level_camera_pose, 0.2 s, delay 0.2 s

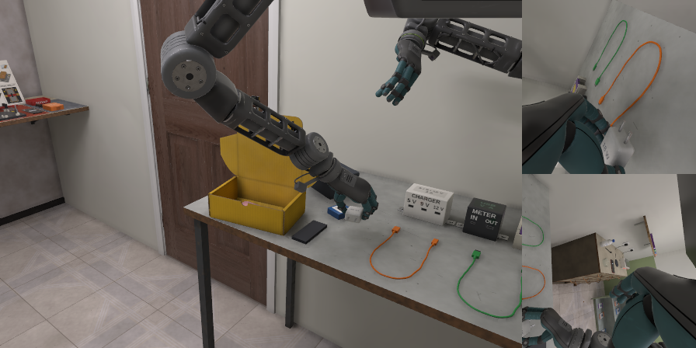R 304 182 957, -58 81 -5, 1 -6 -100, 96, tips 15 -12 123, 21 106 124, 4 106 125, -13 107 122. L 244 477 920, 23 86 45, -89 0 45, 35, tips 16 -22 124, 21 -72 126, 4 -71 125, -13 -65 121. Base. Camera 539, 0 37 93, 100 0 0
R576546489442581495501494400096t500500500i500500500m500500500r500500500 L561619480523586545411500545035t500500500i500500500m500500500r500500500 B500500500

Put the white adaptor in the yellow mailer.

L561611480523586545411500545020t501480495i500514497m500507497r500501500
